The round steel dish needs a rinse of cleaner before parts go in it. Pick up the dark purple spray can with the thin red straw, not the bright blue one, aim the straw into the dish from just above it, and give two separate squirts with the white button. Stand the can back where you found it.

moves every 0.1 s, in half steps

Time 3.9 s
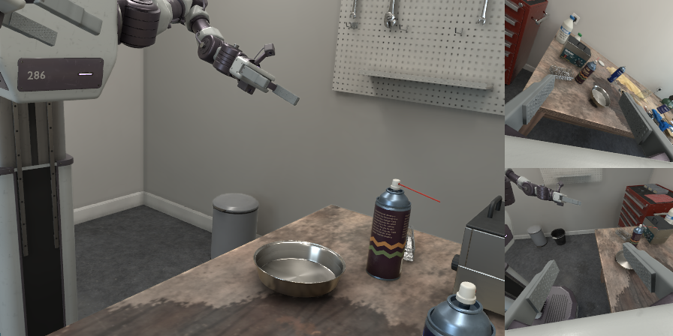C516 R437506435563540567577480440103e338507402 L520537545557523421432461439104e450488647

R498498502500500500460 L498498500
R510508504500502500460 L506504490
R528522507502502502460 L519512471502502498500
R548536511508508508460 L537522451504508496500
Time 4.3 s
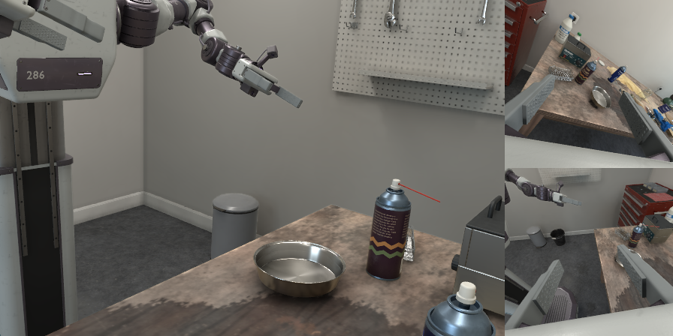C516 R441509436563540567577482438081e341508401 L523539541556523421430462439104e455490646

R564544512514516514460 L550530435508516494500
R568546512519522517460 L556536424512520492500
R564544512521524517460 L554536420514522490500
R560544512521526517460 L552536418516524488500
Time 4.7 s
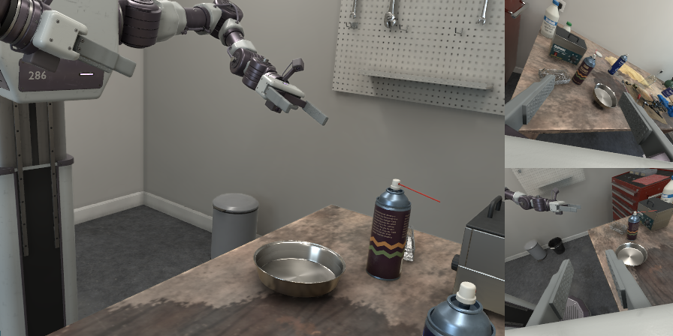C516 R457519439568539562567501426045e350515401 L536547523545527415419472448104e477497637

R558544512521526517460 L552536418516526488500
R560544512521526519460 L550538421516526488500
R562544510521524519500 L550538421516524488500
R562546510521524517500 L552538418516524488500
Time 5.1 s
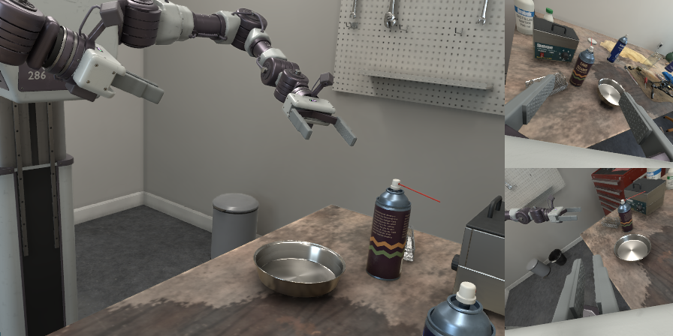C516 R471529441573540555550523417009e360522402 L547556505531534411408485463104e496503622

R560546510521524517500 L552538418516524488500
R558544510521526517500 L548538419516524488500
R558544510521526519500 L546538419516524488500e561520396
R558546510521524519500 L544538421514520490500
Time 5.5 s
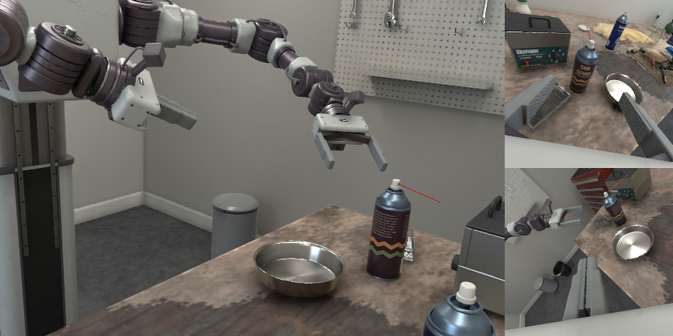C516 R485540443577543548530542414000e370529406 L559565487517542411402497480104e509509602

R558546510521524517500 L542534425510514492500
R558546510518522515500 L530532435506508496500
R556542510514520514500 L521524447
R546534511510514510500 L509512466
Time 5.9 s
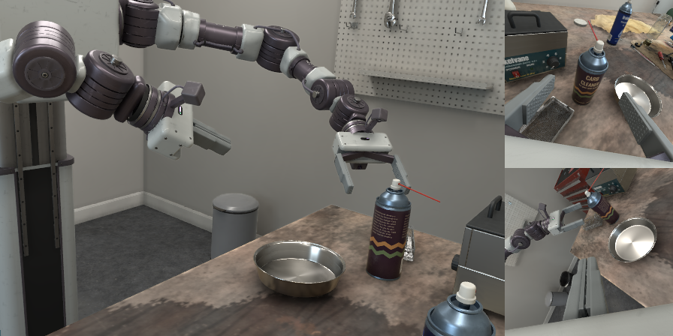C516 R498550446578546542511556418000e382533410 L565572474513544411401500486104e516513584

R532526509 L502502488
R518514505500502500500
hold
hold
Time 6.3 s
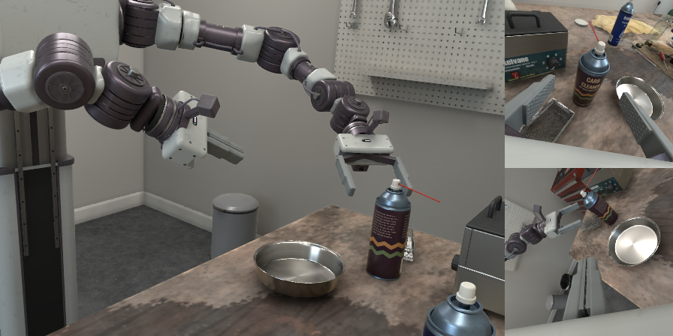C516 R502553447579546541510556418000e386535413 L566572473513544411401500485104e516514582

L496498500
hold
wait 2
R494496502 L494496502
hold
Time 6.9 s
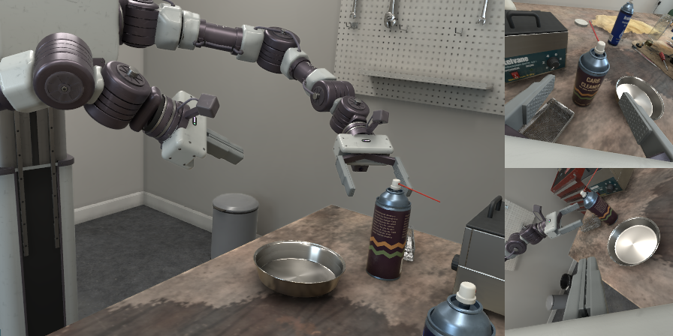C516 R502553447579546541510556418000e386535413 L565572473514544411401500485104e516514582

hold
R496498500
hold
L498500494
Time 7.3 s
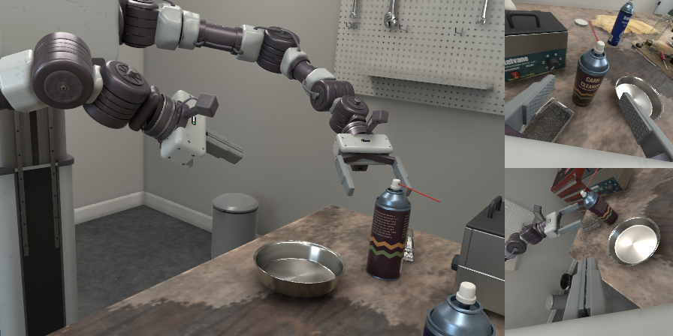C516 R502553446579546541510556418000e386535413 L565572473514544411401500485104e516513582

L499508476
L501520454
L504530436
L506534430500498500485
